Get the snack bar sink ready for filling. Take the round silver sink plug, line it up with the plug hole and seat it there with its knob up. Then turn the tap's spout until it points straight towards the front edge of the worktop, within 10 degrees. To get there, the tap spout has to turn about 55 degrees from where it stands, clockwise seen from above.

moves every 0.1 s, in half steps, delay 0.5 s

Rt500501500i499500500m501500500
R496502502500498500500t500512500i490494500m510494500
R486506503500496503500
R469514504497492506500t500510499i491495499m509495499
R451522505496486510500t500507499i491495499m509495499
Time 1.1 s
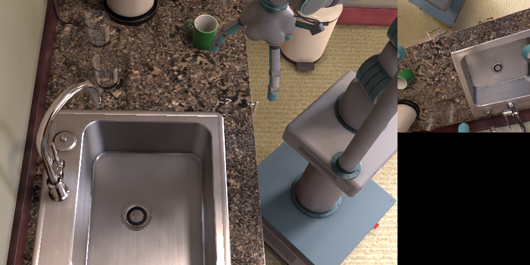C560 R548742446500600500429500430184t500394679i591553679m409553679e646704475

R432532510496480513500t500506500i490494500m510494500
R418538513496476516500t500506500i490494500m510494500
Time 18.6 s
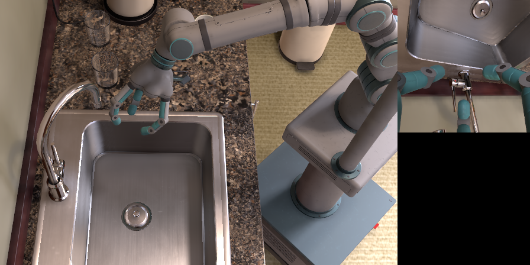C560 R473794438459581458505456410067t500456679i537522679m462522679e607714470

R469416512487504507500
R456422483489504506500
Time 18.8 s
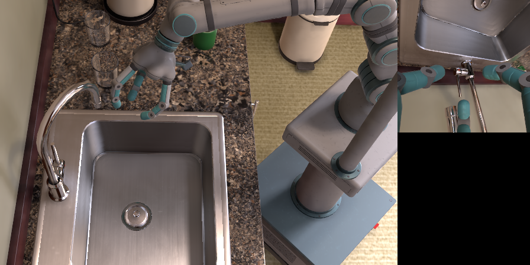C560 R473783447455576454505450413067t500456679i537522679m462522679e610713473

R450430460493502504500
R446442449494502503500
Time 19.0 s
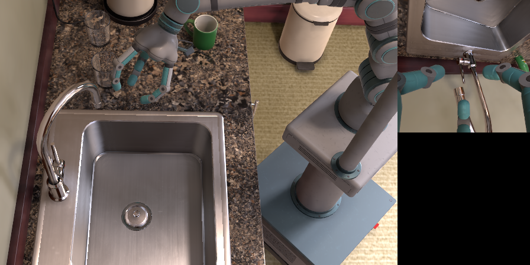C560 R473776451452573451505447415067t500456679i537522679m462522679e612711475

R448456447494502503500
R452486452
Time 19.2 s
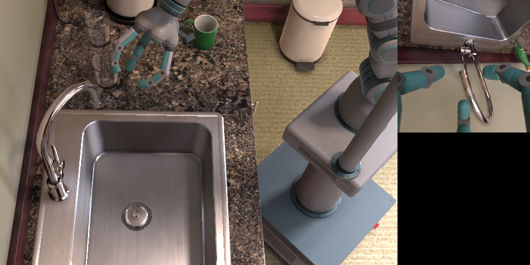C560 R470767454449569449506443418067t500456679i537522679m462522679e611712476

R455514457
R462528464
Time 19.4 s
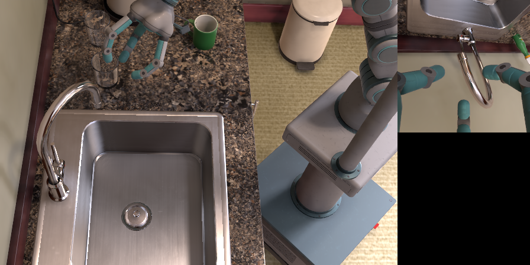C560 R465759452447566447506440420067t500456679i537522679m462522679e606714475

R471528472t500505500i495497500m505497500
R481520479t500511500i490494500m510494500
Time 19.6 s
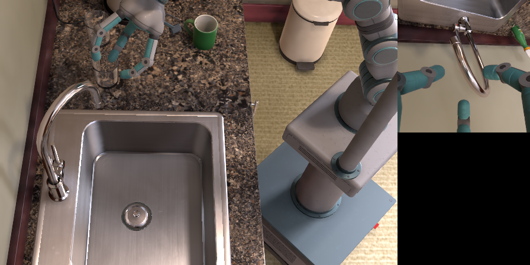C560 R459753446447565446506439421067t500456679i537522679m462522679e601716473

R490516485t500511500i490494500m510494500
R494510492t500511500i490494500m510494500
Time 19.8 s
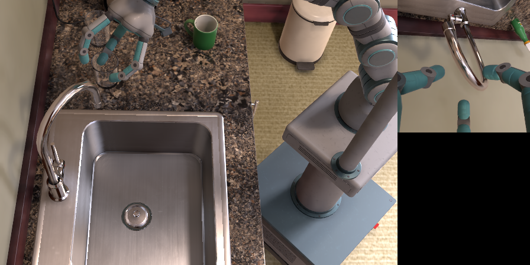C560 R454752441447565446506439421067t500456678i537522679m462522679e596720472

Rt500511500i491494500m510495500
Rt500501499i497498498m503499498
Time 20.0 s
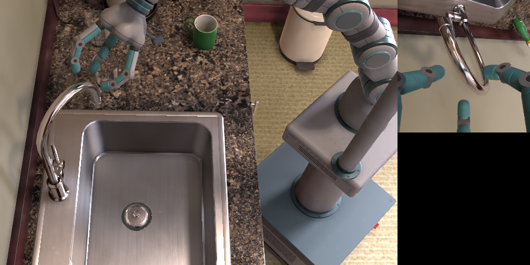C560 R450756437446564445506438421065t500457678i537521679m463521679e593722470

R501498501t500502497i495497496m505497496
Rt500502497i494497495m505497496
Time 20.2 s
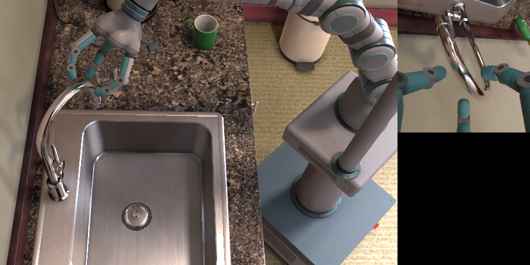C560 R449757435446564445506438422053t500464679i531518679m469518679e592723470

Rt500504498i494496496m506497497
Rt500504498i493496496m506498497
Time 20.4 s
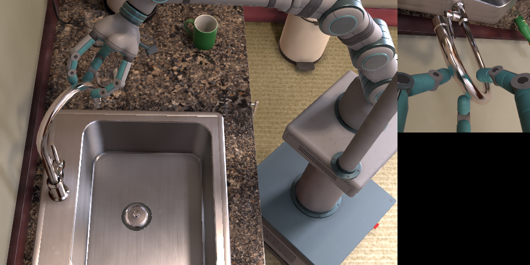C560 R448758434446564445506438422040t500470679i526515679m474515679e592723470

Rt500504498i491495495m506498497
Rt500504498i490494495m506498497
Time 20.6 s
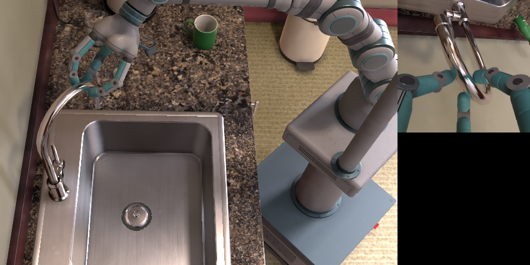C560 R448758434446564445506438422035t500472678i523513678m477513678e592723470

R500498503t500506498i488493494m508498497
Rm507499498
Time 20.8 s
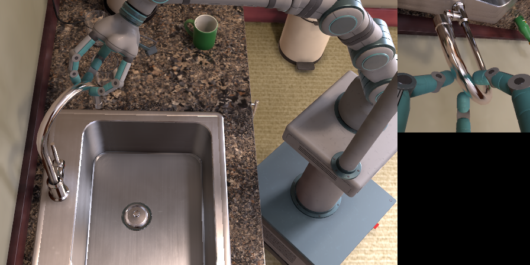C560 R448758434446564445506438422029t500475676i522513676m480510675e592723470

Ri488492494m506500498
hold
R501498501i487491493m506501498
R503498500499502501500t500511495i478486486m514496493
R507498498499504501500t500519489i468481476m525491484
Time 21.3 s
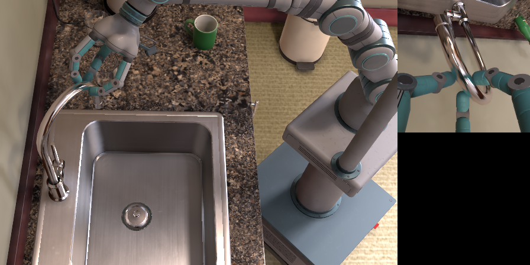C560 R448758434446564445506438422027t500476675i522513677m482509674e592723470

R514498491500510500500t500519489i468480475
R522498485501516499500i468482477m520492485
R531498477500522500500m518495488
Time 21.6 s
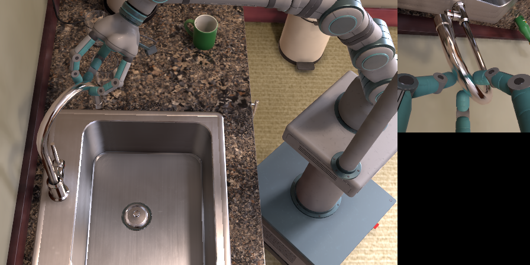C560 R448758435446564445506438422026t500477675i522513677m482508674e592723470

R533498471500530500500
R536498465500534500500m516498490
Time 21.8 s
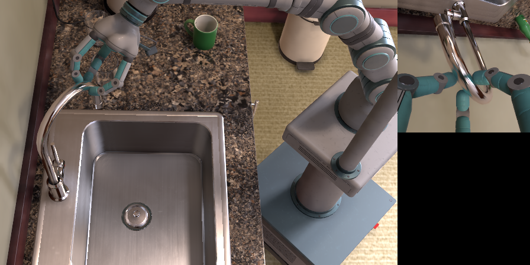C560 R449758434445563446505438422020t500481674i523513677m487504672e594722470

R535498464499534499500
R532500461499534499500
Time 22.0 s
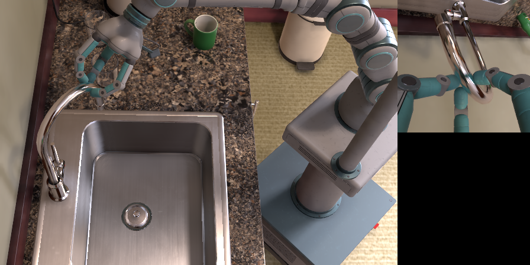C560 R451758433442564449501438421016t500484672i523514677m490500669e598719469

R529500461500532500500
R526498458500532500500
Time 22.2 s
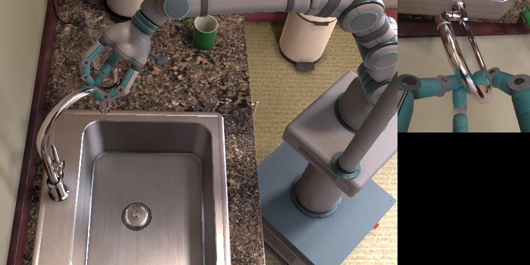C560 R454758430437564456493438422015t500484672i523514677m491498668e605715467

R524498457499532499500
R522500454499532499500
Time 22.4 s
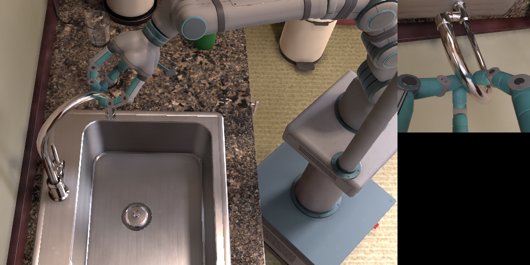C560 R458758427432564464483438423015t500484672i523514677m491498668e612712465

R517500456499534499500
R514500453499534501500
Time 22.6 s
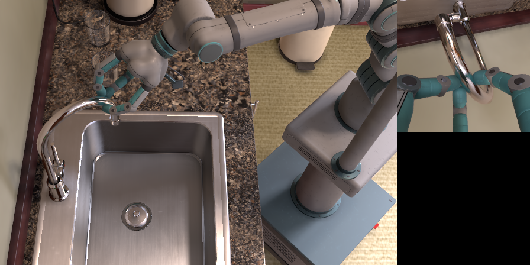C560 R461758423428564472474438425015t500484672i523514677m491497668e616711464

R512500453499534501500
R507498455499532501500
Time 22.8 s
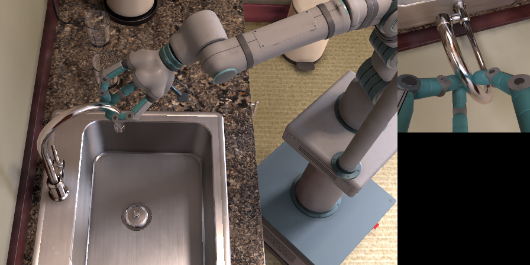C560 R463758418426564481466439429015t500484672i523514677m491497668e619710462

R505498460499528501500
R502498469497522500500t500511494i470482480m512498492
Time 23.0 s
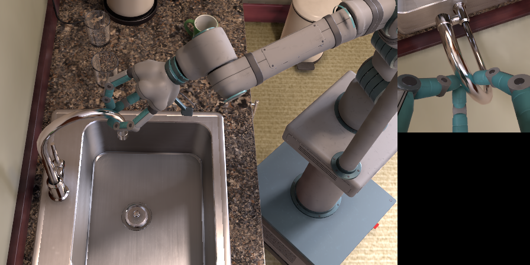C560 R465758414424564490457439433015t500484672i523514677m491497668e620711460

R500498480497516500500t500499499i483490489m499505500
R498498490499510501500t500483505i503501499m481515508
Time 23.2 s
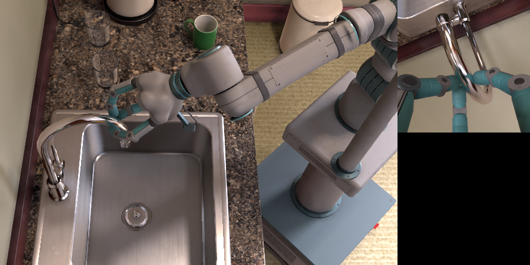C560 R467758409423564499450439439015t500484672i523514677m491497668e618712457

Rt500476507i513508502m472520511
Rt500476506i514510502m472521509
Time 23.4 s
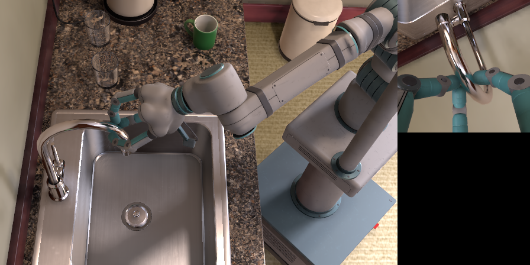C560 R468758404423564507444439444015t500484672i523514677m491497668e616714453

Rt500488503m487513504
Rt500497501i504502501m497506501
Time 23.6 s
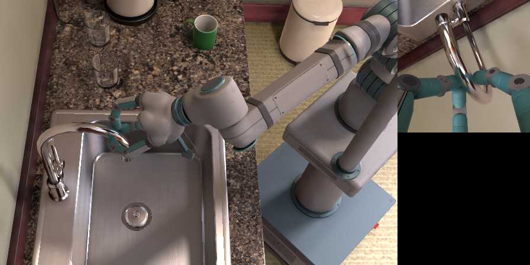C560 R468758402424564511441439448016t500483672i523513677m491497668e614715450

R503498500t500495500i506503500m496504500
R507494498
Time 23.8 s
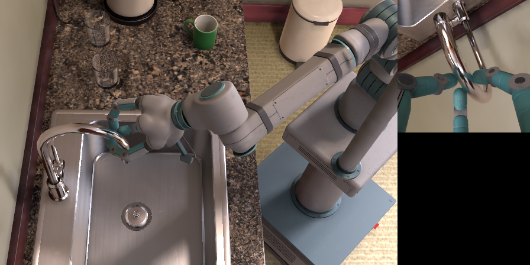C560 R468758401424563513440438449039t500468676i526515677m476509675e614715449

R516488498i504502500
R525478497t500499500
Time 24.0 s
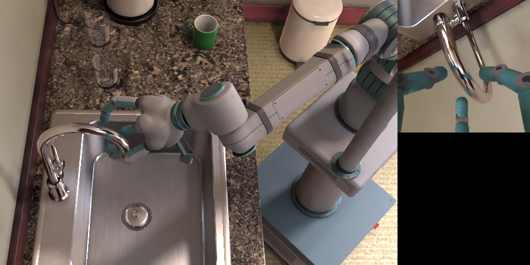C560 R468758402424563513440438449066t500456679i537521679m462521679e614715449

R537468493
R549460492
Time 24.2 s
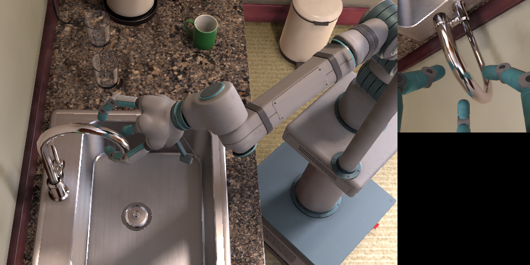C560 R468758402424563513440438449068t500456679i538522679m462522679e614715449

R552456492
R545460493
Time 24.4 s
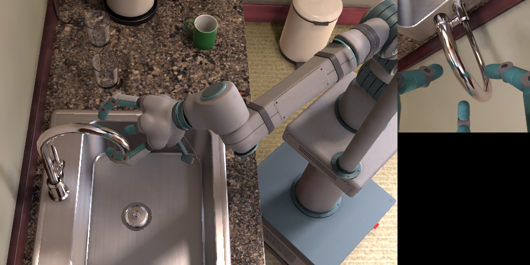C560 R469757401424563513440438449075t500452679i541524679m459524679e615715450

R535470495
R524480498
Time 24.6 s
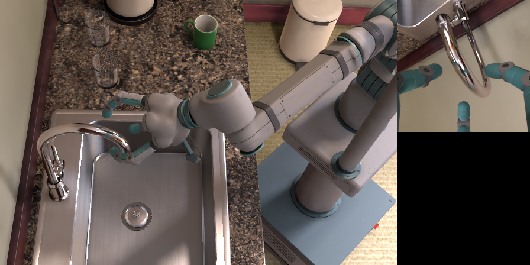C560 R473753401424563513440438449076t500452679i541524679m459524679e618713451

R514488497
hold
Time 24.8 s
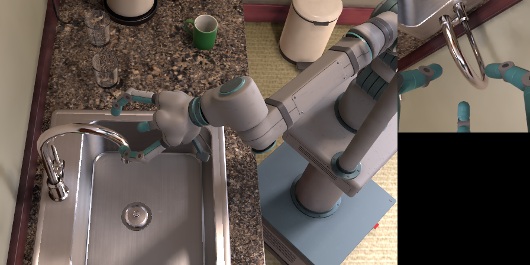C560 R479749400423563513440438449076t500452679i541524679m459524679e622712453

hold
hold
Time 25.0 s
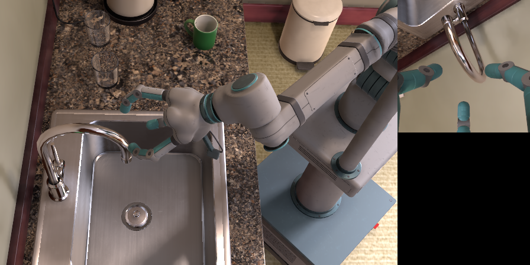C560 R483745399424563513440438449076t500452679i541524679m459524679e624710454

hold
hold
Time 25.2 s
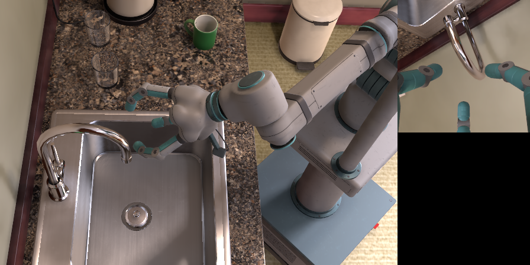C560 R485744399424563513440438449076t500452679i541524679m459524679e625710454

hold
hold
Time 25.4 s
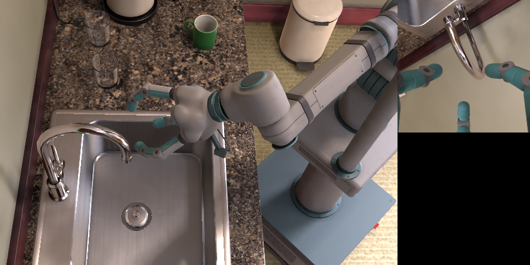C560 R485744399424563513440438449076t500452679i541524679m459524679e625710454

hold
hold
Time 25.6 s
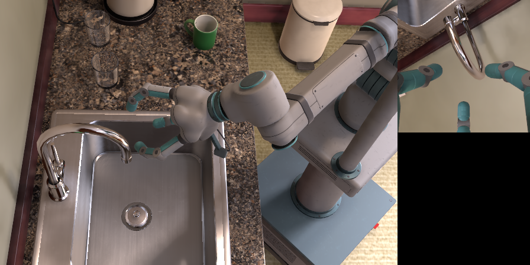C560 R485744399424563513440438449076t500452679i541524679m459524679e625710454

hold
hold
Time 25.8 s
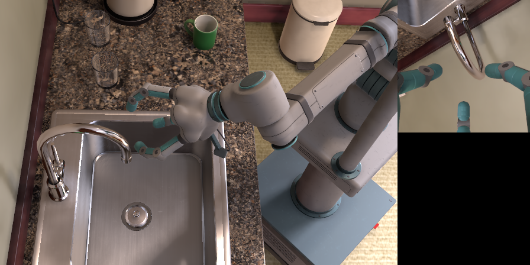C560 R485744399424563513440438449076t500452679i541524679m459524679e625710454

hold
hold
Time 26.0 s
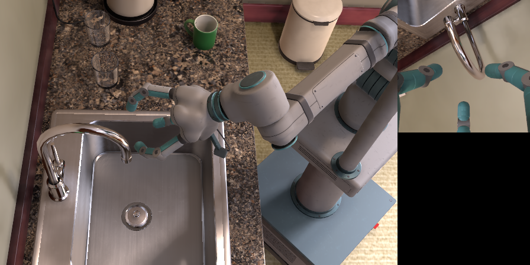C560 R485744399424563513440438449076t500452679i541524679m459524679e625710454

done
